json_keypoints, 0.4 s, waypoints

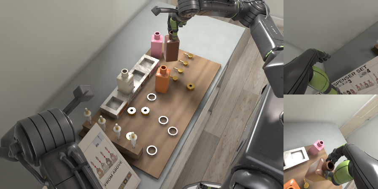R 483 -338 250, -1 1 -100, 58 -81 -1, 20, tips 15 29 124, 24 65 126, 7 64 125, -10 41 57, -22 41 51. L 468 354 412, 0 0 -100, -100 0 0, 96, tips 15 12 123, 21 -106 124, 4 -106 125, -13 -107 122, -28 -104 102. Base. Camera 158 455 920, 32 -54 -78, -86 -51 -1
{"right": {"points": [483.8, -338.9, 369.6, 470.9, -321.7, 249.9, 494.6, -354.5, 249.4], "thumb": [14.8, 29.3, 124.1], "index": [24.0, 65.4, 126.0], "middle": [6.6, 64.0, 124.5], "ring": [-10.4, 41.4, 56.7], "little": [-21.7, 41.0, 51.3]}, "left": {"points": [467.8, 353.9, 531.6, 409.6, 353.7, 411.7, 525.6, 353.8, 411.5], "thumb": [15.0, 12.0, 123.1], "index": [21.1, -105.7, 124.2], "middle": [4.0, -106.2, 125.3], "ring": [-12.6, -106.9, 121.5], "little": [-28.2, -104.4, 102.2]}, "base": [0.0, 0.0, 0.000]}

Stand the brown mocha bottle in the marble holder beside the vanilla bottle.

{"right": {"points": [551.2, -275.6, 389.6, 545.6, -263.4, 269.7, 554.7, -287.1, 269.6], "thumb": [16.9, 44.3, 119.4], "index": [22.6, 55.9, 122.7], "middle": [6.3, 58.9, 122.4], "ring": [-10.4, 42.4, 56.2], "little": [-21.6, 41.9, 50.4]}, "left": {"points": [466.5, 354.1, 531.5, 408.5, 353.7, 411.5, 524.5, 353.8, 411.5], "thumb": [15.0, 11.9, 123.1]}, "base": [-0.1, -0.5, 0.000]}
